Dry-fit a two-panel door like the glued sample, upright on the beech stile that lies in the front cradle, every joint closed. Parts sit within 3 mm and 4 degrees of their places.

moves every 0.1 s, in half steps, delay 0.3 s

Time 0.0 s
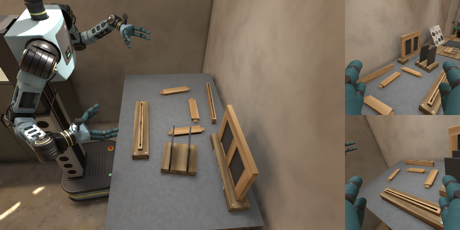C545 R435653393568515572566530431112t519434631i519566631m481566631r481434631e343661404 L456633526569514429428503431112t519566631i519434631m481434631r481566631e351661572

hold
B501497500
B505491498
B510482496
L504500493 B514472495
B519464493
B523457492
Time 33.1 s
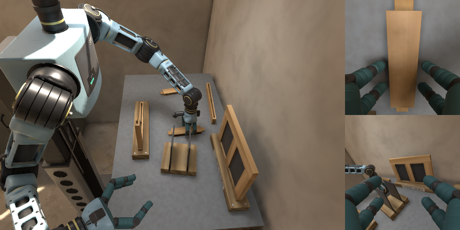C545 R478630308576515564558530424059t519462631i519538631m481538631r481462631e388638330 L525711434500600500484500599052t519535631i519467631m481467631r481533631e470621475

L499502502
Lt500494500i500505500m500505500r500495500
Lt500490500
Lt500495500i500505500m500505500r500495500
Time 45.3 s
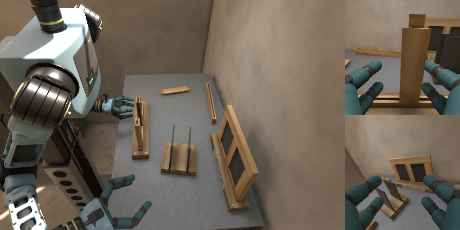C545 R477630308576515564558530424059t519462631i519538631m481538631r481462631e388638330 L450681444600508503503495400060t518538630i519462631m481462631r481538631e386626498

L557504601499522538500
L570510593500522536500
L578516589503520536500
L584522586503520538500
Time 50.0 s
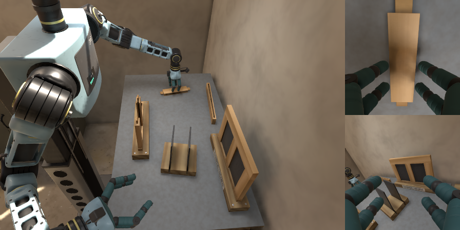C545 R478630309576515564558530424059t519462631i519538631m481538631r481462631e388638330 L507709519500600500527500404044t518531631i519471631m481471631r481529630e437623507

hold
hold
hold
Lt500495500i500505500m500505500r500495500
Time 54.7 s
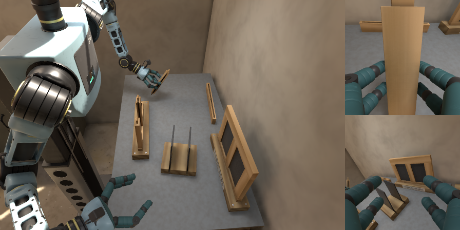C545 R478629309576515564558530424059t519462631i519538631m481538631r481462631e388637331 L483687500583551479482490402037t518526630i519472631m481472631r481526630e415587525

L445476439499484458500
L439476430501480460500
L434480419504474466500
L433484414507472476500
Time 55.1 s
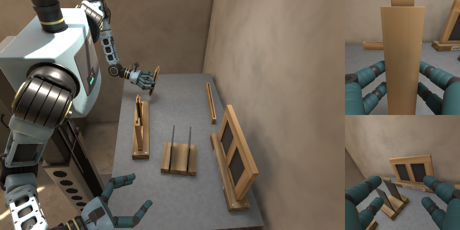C545 R478629309576515564558530424059t519462631i519538631m481538631r481462631e388638330 L474681493596524484486494401037t518526630i519472631m481472631r481526630e408596523

L443494423507474486500
L457504439506480492500
L475512462503488495500
L489514481501494498500
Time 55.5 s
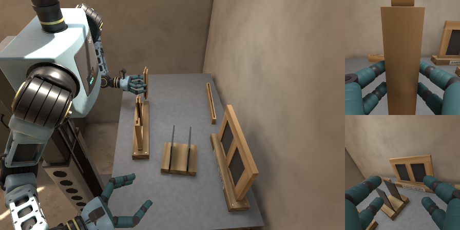C545 R478629309576515564558530424059t519462631i519538631m481538631r481462631e388638330 L464677481600504498498497400037t518526630i519472631m481472631r481526630e396608516

hold
L499506497
hold
hold
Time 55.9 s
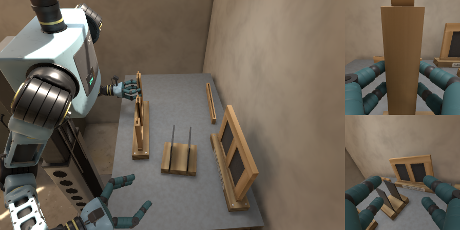C545 R478630309576515564558530424059t519462631i519538631m481538631r481462631e388638330 L458678473600500508508500400037t518526630i519472631m481472631r481526630e389615509

hold
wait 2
L502500501
hold
hold
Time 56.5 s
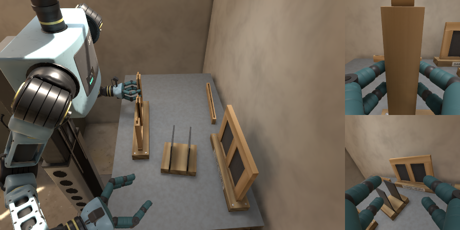C545 R478629309576515564558530424059t519462631i519538631m481538631r481462631e388638330 L458679473600501508508500400037t518526630i519472631m481472631r481526630e389615509

L503502499
L503506499
L503510499503500499500
L502516501
L502522501
L501526498
L501526498
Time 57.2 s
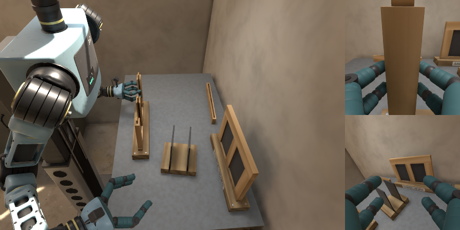C545 R478629309576515564558530424059t519462631i519538631m481538631r481462631e388638330 L458680473600501508508500400037t518526630i519472631m481472631r481526630e389616508

L501524498
L502520501
L502516501t500478493m500539481r500465484
hold
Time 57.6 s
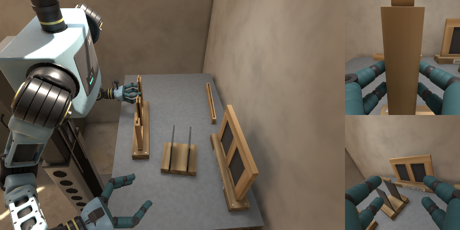C545 R478629309576515564558530424059t519462631i519538631m481538631r481462631e388638330 L458684473600500508508501400037t518526630i519472631m481472631r481526630e389619506

L500504500
hold
hold
Lt500488497i500521493m500521493r500481494
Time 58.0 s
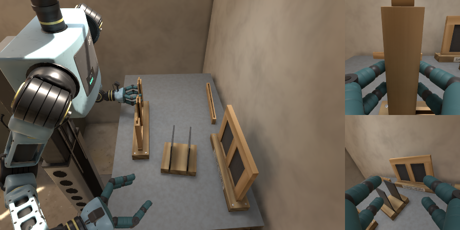C545 R478629309576515564558530424059t519462631i519538631m481538631r481462631e388638330 L458686473600500508508501400037t518526630i519472631m481473631r481526630e389621505

Lt499500500i500500501m500499500r500499500
Lt500502500i500498500m500498500r500502500
Lt500504500i500496500m500496500r500504500
Lt500506500i500495499m500495500r500506500
Lt500506500i500495499m500495500r500507500
Li500497500m500497500r500505500
Lr500502500
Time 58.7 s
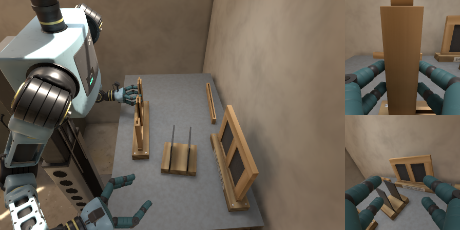C545 R478630309576515564558530424059t519462631i519538631m481538631r481462631e388638330 L458687473600500508508501400043t518529630i519469631m481469631r481529631e389621505

L497498501t500505501i500496501m500495500r500505501
L491496499i500496500
L478490497t500488500i500512500m500512500r500488500
L464484493t500488500i500512500m500512500r500488500
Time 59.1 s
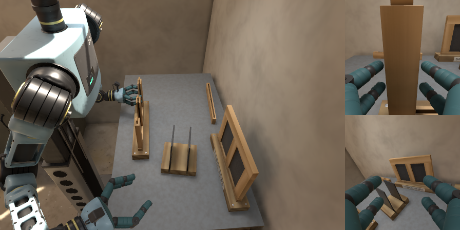C545 R478629309576515564558530424059t519462631i519538631m481538631r481462631e388638330 L458687473600500508508501400053t518534630i519465631m481466631r481534631e389621505

L452476482500504500500t500488500i500512500m500512500r500488500
L444472465498512499500t500499500i500501500m500501500r500499500
L444468440499524497500t500493498i500510497m500510497r500489497
L446462415502534494500t500492498i500512497m500512497r500488497
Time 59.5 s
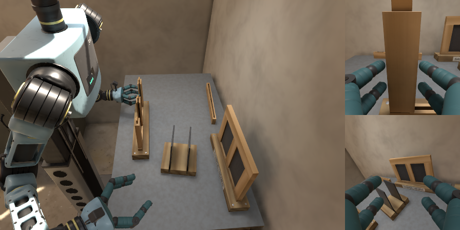C545 R478630309576515564558530424059t519462631i519538631m481538631r481462631e388638330 L455685473600501508508501400042t518529631i519470631m481470631r481530632e388619505

L453458395503542492500t500495500i500505500m500505500r500495500
L464452386503546492500t500498500i500504500m500504500r500496500
L475450384504548493500t500487496i500519493m500519493r500480493
L489444384507548493500t500496499i500506498m500506498r500493498
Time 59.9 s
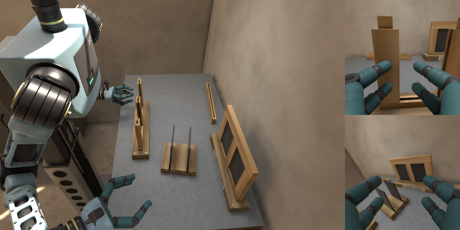C545 R478629309576515564558530424059t519462631i519538631m481538631r481462631e388638330 L446680464600500497497501400026t518521630i519479630m481479630r481520630e386616506

L502442383508548491500t500503502i500495502m500495502r500506502
L515438385510548492500
L526436387510548492500
L539434389512548493500
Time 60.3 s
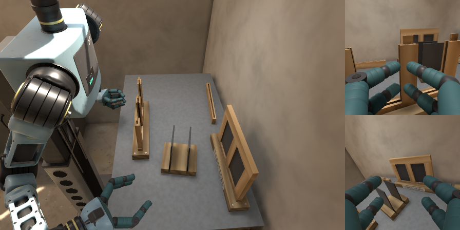C545 R478629309576515564558530424059t519462631i519538631m481538631r481462631e388638330 L441672444596497472472504404004t518512628i519492627m481492627r481507627e386614508

L552434391514548493500
L565434394514550493500
L574438398515550496500
L583442406516548498500
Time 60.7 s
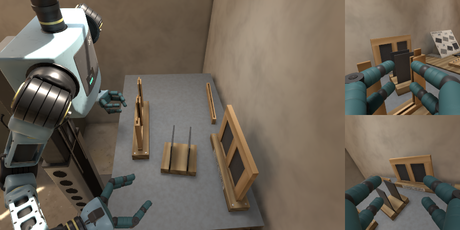C545 R478629309576515564558530424059t519462631i519538631m481538631r481462631e388638330 L444662424585496448449511415022t518520631i519481631m481481631r481519631e390614510

L589448415517546500500
L595452424519544501500
L601460433519544503500
L608468440520542506500
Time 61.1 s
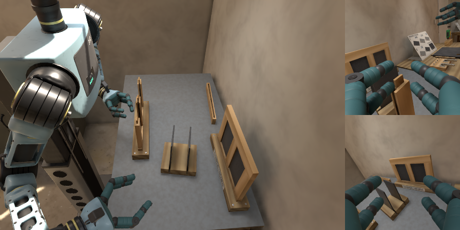C545 R478630309576515564558530424059t519462631i519538631m481538631r481462631e388638330 L453653408571498429431518430023t518520631i519480631m481480631r481520631e395617511

L612478448523540508500
L616486458525538512500e650532471
L616496468529536515500e654516469
L613504475530534516500
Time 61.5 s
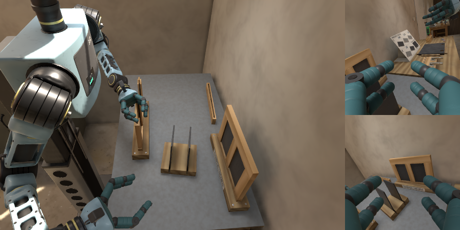C545 R478630309576515564558530424059t519462631i519538631m481538631r481462631e388638330 L469646395551507414416523451023t518520631i519480631m481480631r481520631e407627507

L611514483532532517500
L606520490534530518500
L603530497535528519500
L599538504537526520500
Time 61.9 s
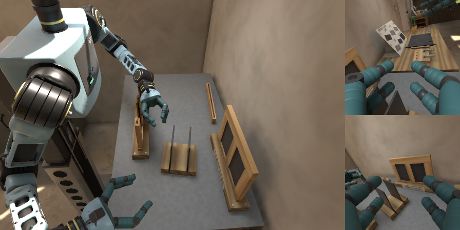C545 R478630309576515564558530424059t519462631i519538631m481538631r481462631e388638330 L490645387528525407405522477023t518520631i519480631m481480631r481520631e431631502

L593544510538522519500
L583546513538520519500
L568542514533516515500
L548532511527510511500
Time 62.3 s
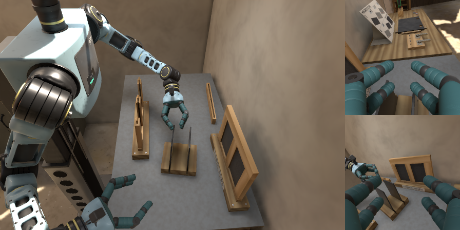C545 R478630309576515564558530424059t519462631i519538631m481538631r481462631e388638330 L507651386509545411401514497023t518520631i519480631m481480631r481520631e451630492

L529520507518506505500
L513510506511502502500
hold
hold
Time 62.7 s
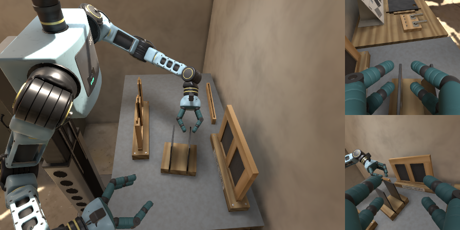C545 R478630308576515564558530424059t519462631i519538631m481538631r481462631e388638330 L519659388495561421400503509023t518520631i519480631m481480631r481520631e464625482

hold
hold
hold
hold
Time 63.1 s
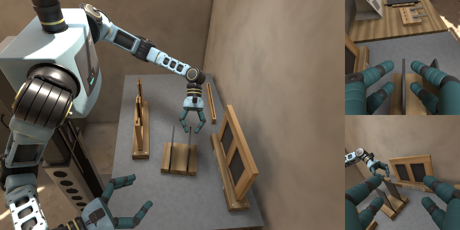C545 R478630308576515564558530424059t519462631i519538631m481538631r481462631e388638330 L521660389493564424401502511023t518520631i519480631m481480631r481520631e466624480

L496498502
hold
L496498502
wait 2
L497506498
L496516495t500499500i500501500r500499500
L494532491t500494498i500509497m500508497r500491497
L495544487t500498500i500503500m500503500r500497500
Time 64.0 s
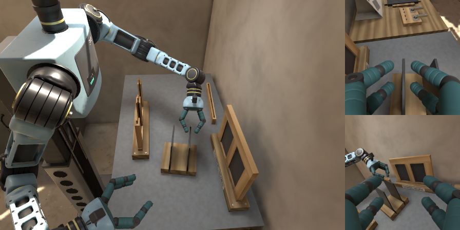C545 R478630309576515564558530424059t519462631i519538631m481538631r481462631e388638330 L521660389493564424401502510023t518520631i519480631m481480631r481520631e466624480

L494552484t500493498i500510497m500511497r500489497
L494554484t500501501i500498501m500498501r500501501
L496550485m500498501r500502501
L495542487
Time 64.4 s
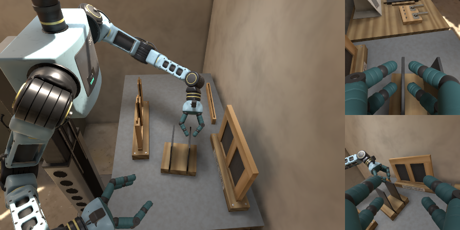C545 R478630309576515564558530424059t519462631i519538631m481538631r481462631e388638330 L521666387493564424401502510015t518516631i519485630m481484630r481515630e466625479

L495532489r500503501
L497522493
L498512499
hold
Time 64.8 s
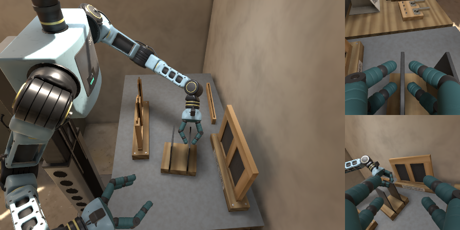C545 R478630308576515564558530424059t519462631i519538631m481538631r481462631e388638330 L520674384493564424401502511017t518517631i519484631m481484631r481516631e465628474

hold
Lt500494500i500504500m500504500r500495500
hold
Lt500494500i500504500m500504500r500495500
Lt500494500i500504500m500504500r500495500
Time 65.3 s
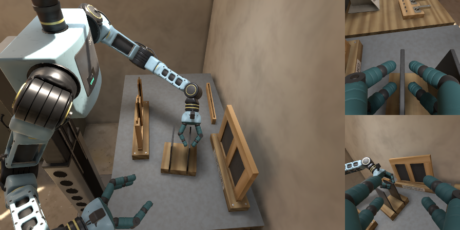C545 R478630308576515564558530424059t519462631i519538631m481538631r481462631e388638330 L520676384493564424401502510017t518517631i519483631m481483631r481517631e465629473

Lt500494500i500504500m500504500r500495500
Lt500494499i500504500m500504500r500495499
Lt500499499i500499500m500499500r500494500
Lt500493496i500509496m500510496r500491496
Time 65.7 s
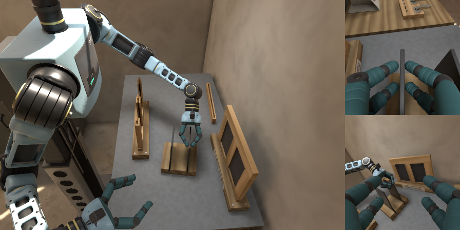C545 R478630308576515564558530424059t519462631i519538631m481538631r481462631e388638330 L520676384493564424401502510008t518511631i519487631m481487631r481512631e465629473

Lt500482490i500526486m500526485r500476486
Lt500474483i500539472m500539472r500465472
L497496501t500473482i500540469m500540469r500463469
L497486501r500464470
L496472502e508488510
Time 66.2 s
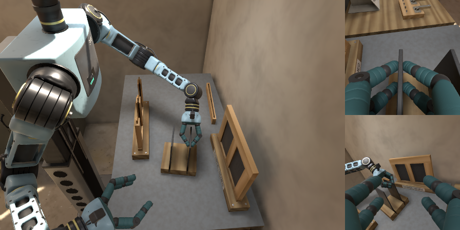C545 R478630308576515564558530424059t519462631i519538631m481538631r481462631e388638330 L520676384493564424401502510000t518506630i519489631m481490631r481506631e465629473

L496448502e512480518
L496432502
L496434502
L496446502
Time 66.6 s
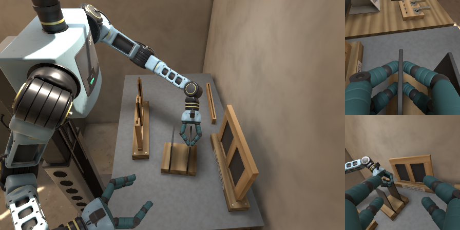C545 R478630308576515564558530424059t519462631i519538631m481538631r481462631e388638330 L520674383493564424401502510000t518505630i519490630m481490630r481505630e465628474

L496468502
hold
hold
L499496502
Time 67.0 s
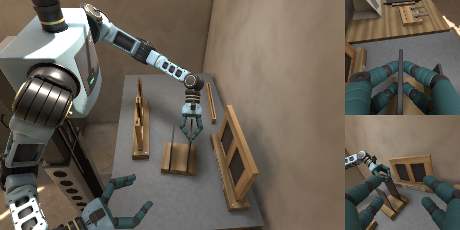C545 R478630308576515564558530424059t519462631i519538631m481538631r481462631e388638331 L520664384494564424401502510000t518505630i519490630m481490630r481505630e466625477

hold
hold
L495490504
L493478507
L486452517499498497500
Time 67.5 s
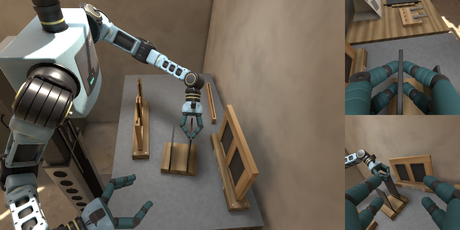C545 R478630308576515564558530424059t519462631i519538631m481538631r481462631e388638331 L520663384493564424401502510000t518505630i519490630m481490630r481505630e467624477

L479430527499496497500t500475483m500539469
L473410537498496496500
L469400546498494496500
L463392555498494496500
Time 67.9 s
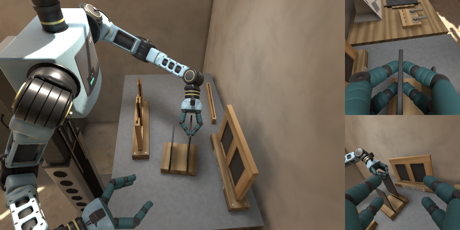C545 R478630308576515564558530424059t519462631i519538631m481538631r481462631e388638331 L519659385494564424401502510000t518505630i519490630m481490630r481505630e467624479

L458388561498492499500
L455392563500492500500
L452400564499492502500e473454569
L449412562501492503500e469456564
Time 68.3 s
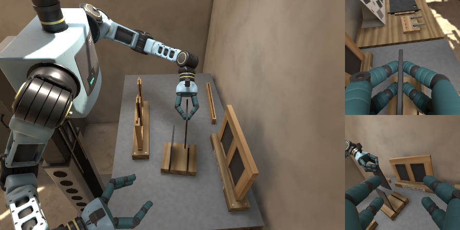C545 R478630309575515564558530424059t519462631i519538631m481538631r481462631e388638330 L514641393499564423400505505000t518505630i519490630m481490630r481505630e464620490

L452424557502492504500
L461442544502494504500
L473460530
L484478516
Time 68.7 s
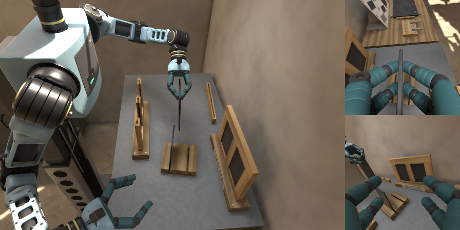C545 R478630309575515564558530424059t519462631i519538631m481538631r481462631e388638330 L506625403503564423400505500000t518505630i519490630m481490630r481505630e459613501

L493490507501500503500t500475485i500539469
hold
hold
hold
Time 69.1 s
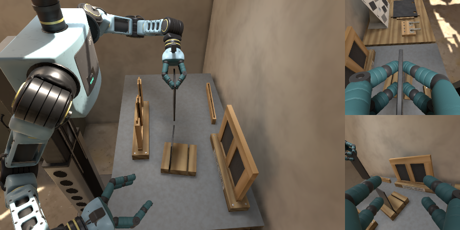C545 R478630309576515564558530424059t519462631i519538631m481538631r481462631e388638330 L502619408504564424400504498000t518505630i519490630m481490630r481505630e455609507

B496500500
B484499500
B468498500
B458497500
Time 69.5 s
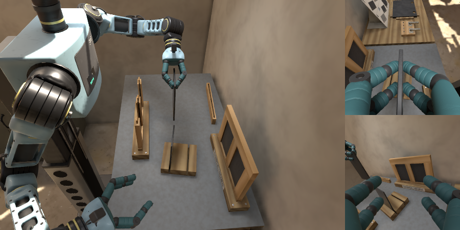C545 R478630309576515564558530424059t519462631i519538631m481538631r481462631e388638330 L502619408504564424400503498000t518505630i519490630m481490630r481505630e455609507

B456497500
B463498500
B477499500
L519506503
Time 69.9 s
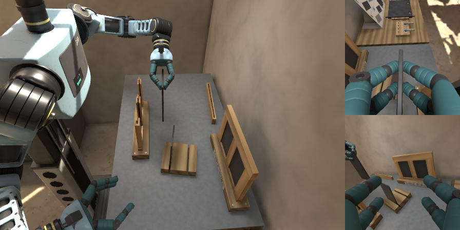C545 R463629307576515564558530424059t519462631i519538631m481538631r481462631e376638329 L487618406504564424400503498000t518505630i519490630m481490630r481505630e443608506

hold
hold
hold
hold
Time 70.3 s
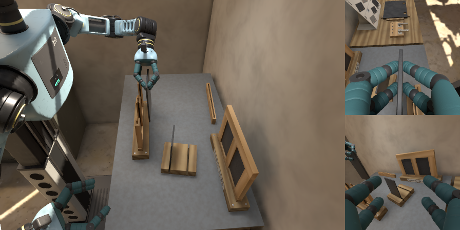C545 R453629305576514564558530424059t519462631i519538631m481538631r481462631e366638327 L477618405504565424400504498000t518505630i519490630m481490630r481505630e433609504

hold
Lt500476485i500539468m500540468
hold
hold
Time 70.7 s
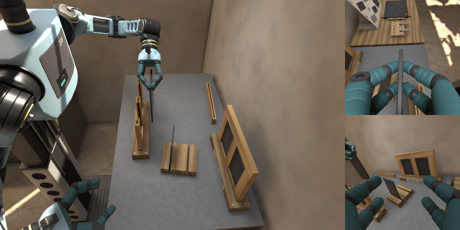C545 R455629306576515564558530424059t519462631i519538631m481538631r481462631e366638328 L479618405504564424400503498000t518505630i519490630m481490630r481505630e433609504

hold
hold
hold
hold
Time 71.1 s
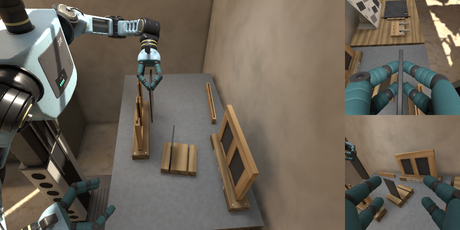C545 R456630306576515564558530424059t519462631i519538631m481538631r481462631e366638328 L480619405503564424400503498000t518505630i519490630m481490630r481506630e433609504

R505498511498496499500 L490496508
R512494525498490496500 L482494517501498498500
R524490550494482494500 L464486529501496498500
R530484573492474490500 L446480536501494498500
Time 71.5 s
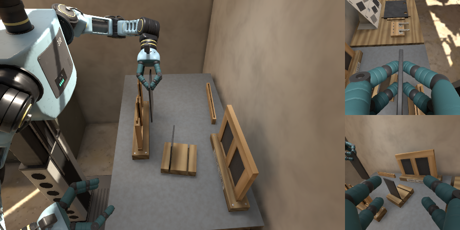C545 R456630306575515564558530424059t519462631i519538631m481538631r481462631e366638328 L479618405504564424400503498000t518505630i519490630m481490630r481506630e433609504

R536480592490466486500 L430476539500494500500
R537478605490462486500 L422478537499494502500
R537478612488460485500 L434490530
R536476618490458483500 L452504521501498503500
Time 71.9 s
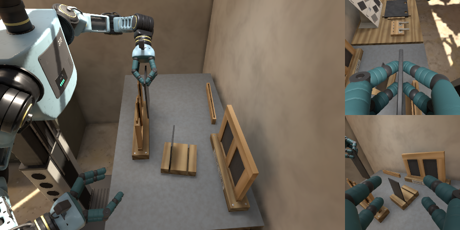C545 R460628315569514571567525430059t519462631i519538631m481538631r481462631e368639327 L474616410506565424400504495000t518505630i519490630m481490630r481506630e428606508

R531478622490458483500 L473512511
R527478627490456483500 L487516505501500503500
R521480633489456481500 L496512502
R515480638489454481500
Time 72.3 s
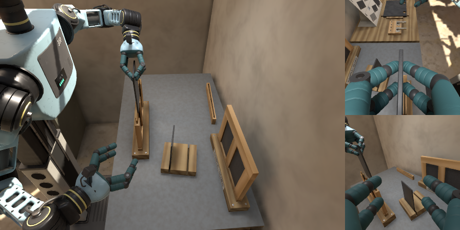C545 R466625331554514583582516444059t519462631i519538631m481538631r481462631e374642323 L464615415508564424400503492000t518505630i519490630m481490630r481506630e417601516

R506484641490454479500
R497488643489454478500
R488496639490456476500e569514506 L496498499
R482500633491458477500e566514516
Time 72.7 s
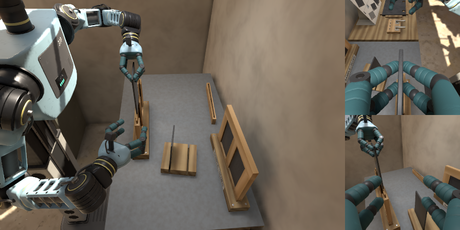C545 R470621357530515594595503470059t519462631i519538631m481538631r481462631e384645320 L463617415507565424400502492000t518505630i519490630m481490630r481506630e415600517

R477504622493462478500
R476508610493466478500
R479508585494474484500
R482506558496482488500
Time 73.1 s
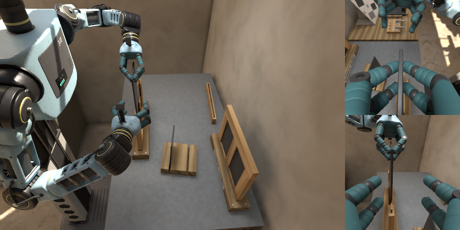C545 R468621380507518598599489495059t519462631i519538631m481538631r481462631e396648320 L463617415507565424400502492000t518505630i519490630m481490630r481506630e415600517

R489504531
hold
hold
hold
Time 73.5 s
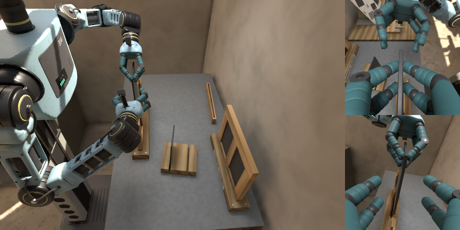C545 R465622394495521598598480510059t519462631i519538631m481538631r481462631e403649322 L463617415507565424400502492000t518505630i519490630m481490630r481506630e415600517

hold
Lt500477486m500540467
hold
L498498496
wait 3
L498500499
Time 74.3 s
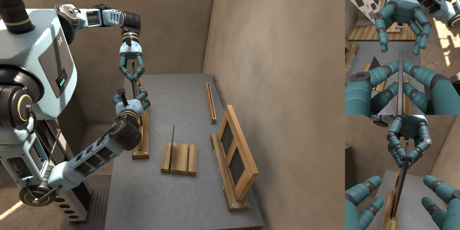C545 R465622395494521598597479510059t519462631i519538631m481538631r481462631e404649323 L463617415507565424400502492000t518505630i519490630m481490630r481506630e415600517

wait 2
L498502499
L498506499
L498512499499500502500
L498520499
L498524499
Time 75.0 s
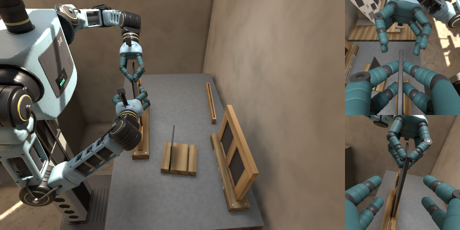C545 R465622395494521598597479510059t519462631i519538631m481538631r481462631e404649323 L463617415507565424400502492000t518505630i519490630m481490630r481506630e415600516

L498528499
L498528499
L496528499
L496524499
